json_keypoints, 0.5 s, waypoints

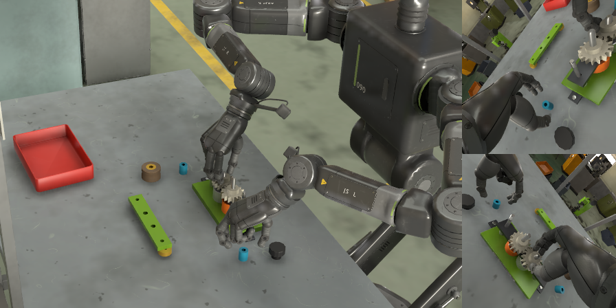R 434 -30 82, 0 0 -100, 92 39 0, 23, tips 15 26 124, 24 65 125, 7 63 125, -10 43 56, -22 42 51. L 472 160 49, 0 0 -100, -90 43 0, 53, tips 15 -13 124, 24 -80 125, 6 -80 126, -10 -41 66, -21 -39 60. Base. Camera 1080 1219 1106, -39 -73 -57, -90 43 6
{"right": {"points": [433.6, -30.0, 201.9, 413.8, -38.9, 81.9, 453.8, -22.1, 81.9], "thumb": [15.3, 25.6, 123.9], "index": [23.9, 64.9, 125.4], "middle": [6.5, 63.0, 124.9], "ring": [-10.4, 43.1, 55.7], "little": [-21.9, 41.6, 50.9]}, "left": {"points": [472.2, 159.9, 168.9, 439.5, 175.3, 48.8, 505.0, 144.1, 48.9], "thumb": [15.0, -12.8, 124.2], "index": [24.2, -80.4, 125.2], "middle": [6.3, -80.5, 125.6], "ring": [-9.7, -40.6, 66.2], "little": [-21.4, -39.0, 59.6]}, "base": [0.0, 0.0, 0.000]}

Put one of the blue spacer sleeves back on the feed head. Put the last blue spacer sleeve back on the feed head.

{"right": {"points": [445.6, -75.0, 255.8, 411.9, -89.9, 135.8, 479.3, -61.0, 135.7], "thumb": [15.3, 11.8, 124.2], "index": [23.9, 80.5, 125.7], "middle": [6.6, 80.8, 125.1], "ring": [-10.3, 41.6, 62.7], "little": [-21.9, 40.2, 57.6]}, "left": {"points": [472.2, 160.6, 168.8, 439.4, 175.9, 48.8, 505.0, 144.7, 48.9], "thumb": [15.1, -12.3, 124.1], "index": [24.2, -80.6, 125.2], "middle": [6.2, -79.7, 125.6], "ring": [-9.7, -40.6, 66.3], "little": [-21.2, -39.0, 59.7]}, "base": [0.0, -0.1, 0.000]}
